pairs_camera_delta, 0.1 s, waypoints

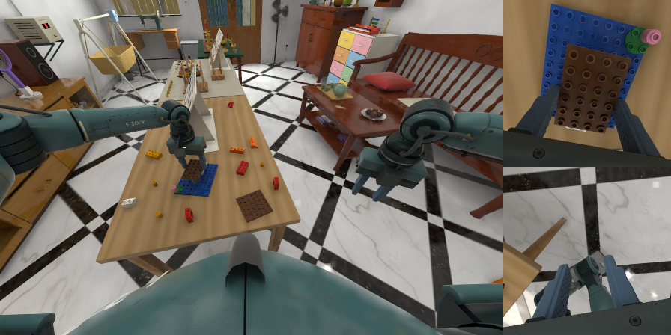R 299 66 437, 0 70 72, 91 30 -30, 39. L -211 -8 619, 0 69 73, -100 -5 6, 63. Base. Head -1 46. Camera 506, 0 -69 -72

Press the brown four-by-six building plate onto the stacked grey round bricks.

R: position x=-1 y=+0 z=+1 rotation rx=-0.1 ry=-0.4 rz=+0.4 | L: position x=+1 y=+5 z=+3 rotation rx=+0.1 ry=+0.7 rz=+0.5 grip=-10 | base forward=+0 left=+0 turn_left=+0.0
